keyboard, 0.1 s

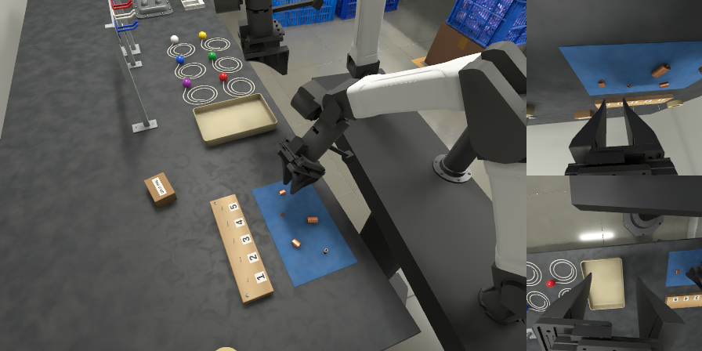R 48 430 702, 8 100 2, 18 0 -98, 75. L 69 581 428, -60 73 -32, 45 -3 -89, 28. Camera 634, 1 79 62, 100 -1 0

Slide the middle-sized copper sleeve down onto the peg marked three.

L> a3 f6 w5 k1 q1 j2
